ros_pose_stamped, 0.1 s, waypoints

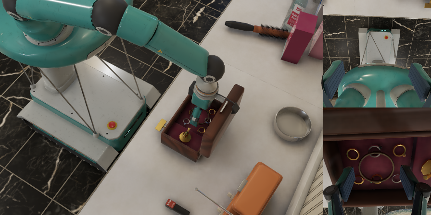R 622 -115 61, 0 0 -100, -1 -100 0, 71. L 439 35 401, 0 0 -100, 0 -100 0, 96. Camera 795 -694 1091, -24 44 -86, 86 52 3
right_pose: {position: {x: 0.6221, y: -0.1149, z: 0.0612}, orientation: {x: -1.000, y: 0.007, z: -0.002, w: 0.000}}
right_gripper: {position: 0.0708}
left_pose: {position: {x: 0.4386, y: 0.0351, z: 0.4007}, orientation: {x: -1.000, y: 0.000, z: 0.001, w: 0.000}}
left_gripper: {position: 0.0960}

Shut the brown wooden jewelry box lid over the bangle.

right_pose: {position: {x: 0.6194, y: -0.1164, z: 0.1006}, orientation: {x: -1.000, y: 0.007, z: -0.003, w: 0.000}}
left_pose: {position: {x: 0.4373, y: 0.0351, z: 0.4013}, orientation: {x: -1.000, y: 0.000, z: 0.000, w: 0.000}}
